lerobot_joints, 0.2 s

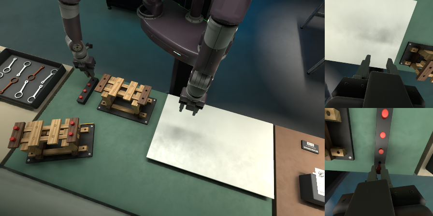R joints 17 51 22 91 0 15 -57, 436 -301 45, 0 0 -100, 65 -76 0, 15. L joints 19 16 24 130 1 10 5, 302 270 179, 0 0 -100, 42 -91 0, 48. Torso joints 878. Base. Camera 650 388 819, -38 -28 -88, -67 74 5
{"right_j1.pos": 16.6, "right_j2.pos": 51.2, "right_j3.pos": 22.4, "right_j4.pos": 91.3, "right_j5.pos": -0.2, "right_j6.pos": 14.9, "right_j7.pos": -56.6, "right_grip.pos": 16, "left_j1.pos": 18.9, "left_j2.pos": 15.6, "left_j3.pos": 24.5, "left_j4.pos": 129.7, "left_j5.pos": 0.9, "left_j6.pos": 10.2, "left_j7.pos": 5.1, "left_grip.pos": 51, "t1.pos": 877.6, "forward.pos": 0.0, "left.pos": 0.0, "turn_left.pos": 0.0}

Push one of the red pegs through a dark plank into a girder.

{"right_j1.pos": 16.3, "right_j2.pos": 49.9, "right_j3.pos": 22.3, "right_j4.pos": 92.3, "right_j5.pos": -0.1, "right_j6.pos": 15.5, "right_j7.pos": -56.4, "right_grip.pos": 11, "left_j1.pos": 18.8, "left_j2.pos": 15.6, "left_j3.pos": 24.5, "left_j4.pos": 129.7, "left_j5.pos": 0.9, "left_j6.pos": 10.2, "left_j7.pos": 5.2, "left_grip.pos": 51, "t1.pos": 877.5, "forward.pos": 0.1, "left.pos": 0.0, "turn_left.pos": 0.0}
